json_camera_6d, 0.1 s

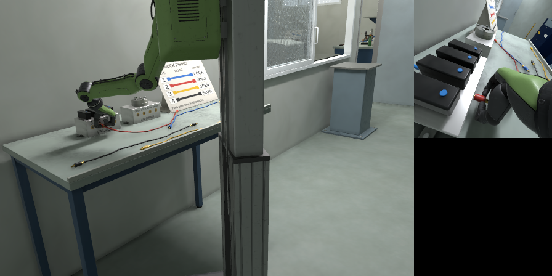R -485 -47 1597, -21 88 43, 72 -16 68, 7, tips 17 28 106, 19 55 107, 6 44 74, -10 40 66. Base. Camera 1343, -4 -95 -32
{"arm": {"position": [-0.485, -0.047, 1.597], "rotation": [-0.662, -0.453, 0.597, 0.718, -0.155, 0.678], "gripper": 0.007, "thumb": [0.017, 0.028, 0.106], "index": [0.019, 0.055, 0.107], "middle": [0.006, 0.044, 0.074], "ring": [-0.010, 0.040, 0.066]}, "base": [0.000, 0.000, 0.000]}

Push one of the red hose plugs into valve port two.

{"arm": {"position": [-0.485, -0.047, 1.597], "rotation": [-0.662, -0.453, 0.598, 0.718, -0.153, 0.679], "gripper": 0.000, "thumb": [0.019, 0.048, 0.097], "index": [0.022, 0.039, 0.095], "middle": [0.006, 0.044, 0.071], "ring": [-0.010, 0.040, 0.064]}, "base": [0.000, 0.000, 0.000]}
